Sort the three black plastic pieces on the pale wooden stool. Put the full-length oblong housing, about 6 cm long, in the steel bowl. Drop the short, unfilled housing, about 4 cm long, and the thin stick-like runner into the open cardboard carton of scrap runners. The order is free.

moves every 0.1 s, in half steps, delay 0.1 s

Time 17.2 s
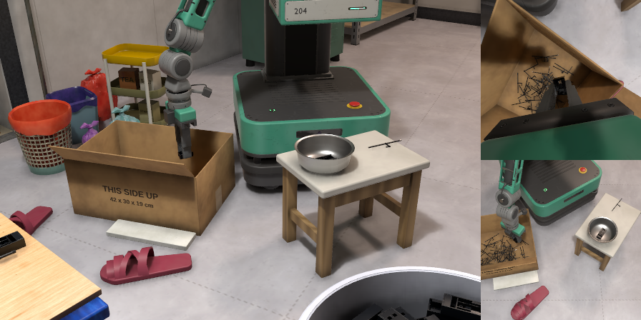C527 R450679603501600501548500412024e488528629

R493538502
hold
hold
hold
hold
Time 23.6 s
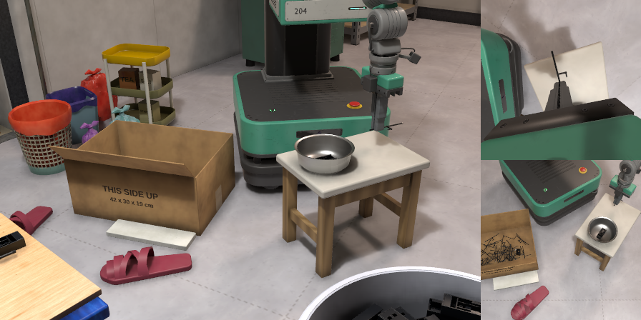C527 R577646572500600500538500408002e563495613

R390510535
R383510535
R383510537
R385510537
R385510537
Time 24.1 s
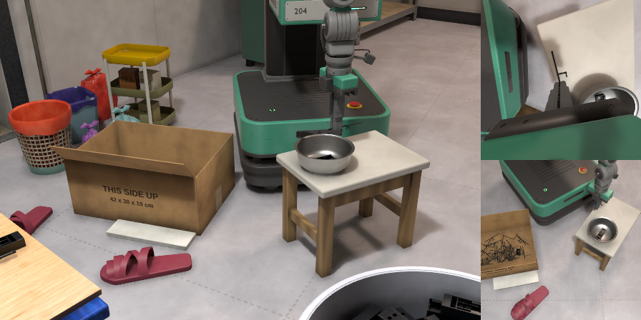C527 R553649580501600500538500408002e550494614

R383508535
R383510535
R385510537
R385512537
R383512537
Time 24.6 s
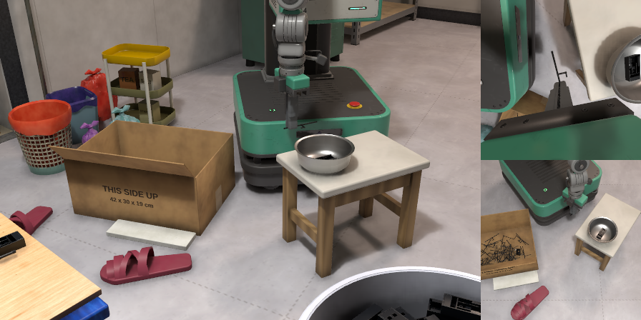C527 R521651590501600500538500408002e527495617

R385514536
R385514536
R385516536
R385518536
R385522536
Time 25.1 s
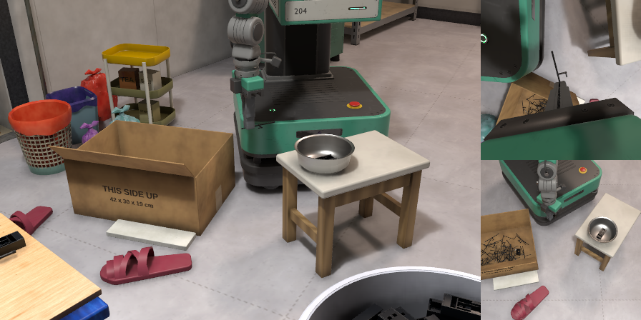C527 R493655599501600500538500408002e509500624

R385524536
R388528534
R390534535
R393540532
R395550533
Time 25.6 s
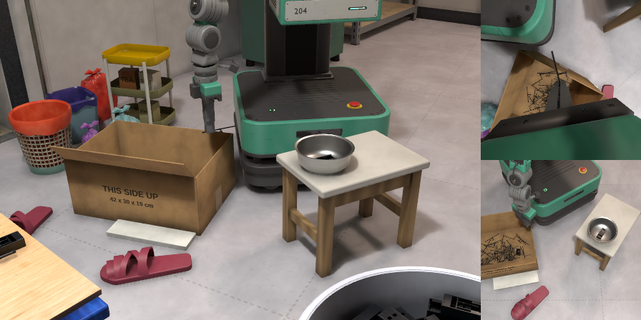C527 R465662608501600500538500408002e493511632

R402560531
R418572526
R436580520
R460576511
R479562505
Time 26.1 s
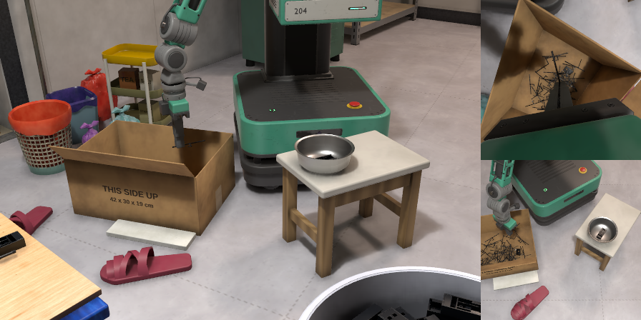C527 R444679615501600500538500408002e484532637

R494536500
hold
hold
hold
R500500500
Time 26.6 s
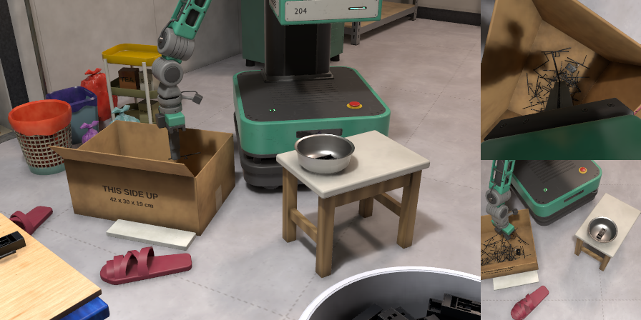C527 R442685615500600500538500408002e483537637

R500500500500500500516
hold
hold
hold
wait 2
R500482500500500500540
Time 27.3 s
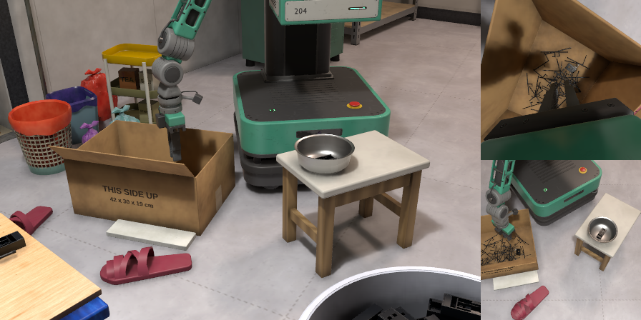C527 R442685615500600500538500408018e483537637

R500452500500500500540
R498418499500500500533
R500400500
R498392499
R502392501
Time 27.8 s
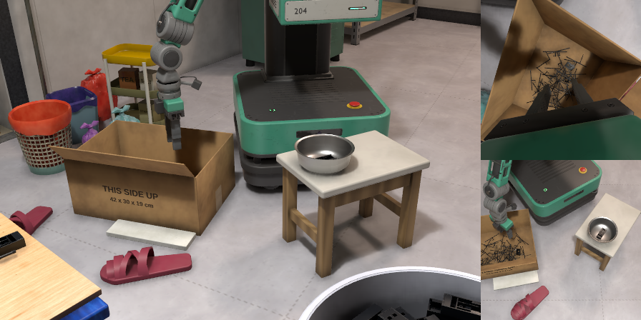C527 R442669615500600500538500408058e485519638

R502402501
R500420500
R500446500
R500474500
hold
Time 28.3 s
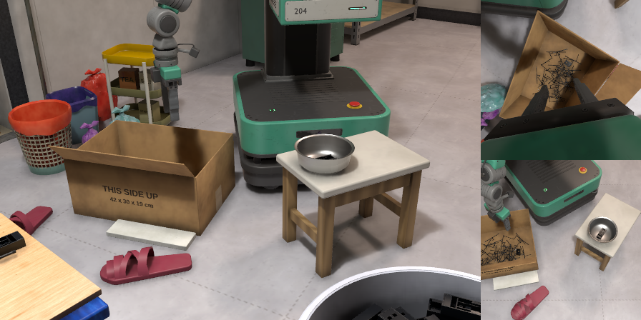C527 R442649615500600500538500408060e489504640

hold
hold
hold
hold
hold
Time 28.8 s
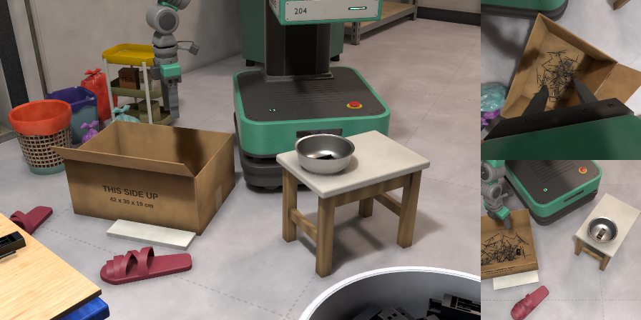C527 R442649615500600500538500408060e489504640

hold
hold
hold
hold
hold
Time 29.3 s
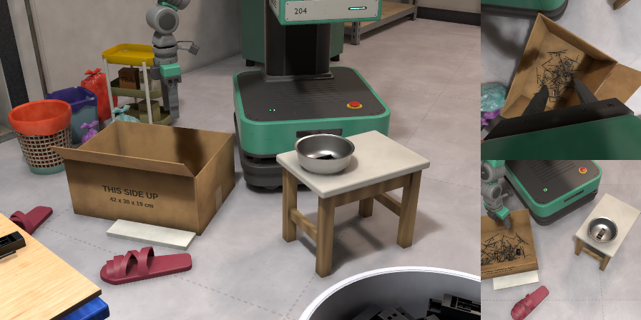C527 R442649615500600500538500408060e489504640

done
